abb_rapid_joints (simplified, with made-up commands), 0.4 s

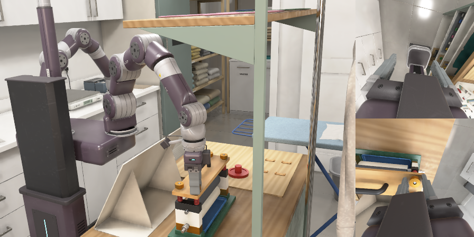R joints 114 24 28 84 1 43 -43, -115 -578 192, 0 -1 -100, -95 -31 0, 37. L joints -8 22 27 96 0 36 8, 443 134 178, 0 0 -100, 0 -100 0, 94. Torso joints 772. Base. Camera -985 -994 693, 85 45 -28, 46 -89 -5
T_ROB_R: MoveAbsJ [114.5,24.2,28.3,84.2,0.6,42.7,-43.1], v10, fine, tool0;
T_ROB_R: g_MoveTo 37.2;
T_ROB_L: MoveAbsJ [-7.9,21.8,26.9,95.8,0.0,35.6,7.9], v10, fine, tool0;
T_ROB_L: g_MoveTo 94.0;
Set_torso [772.2];
Set_base [0.0,0.0,0.0];

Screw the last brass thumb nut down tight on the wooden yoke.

T_ROB_R: MoveAbsJ [114.6,24.1,28.5,84.2,0.7,42.5,-95.4], v10, fine, tool0;
Set_base [0.1,0.0,0.0];
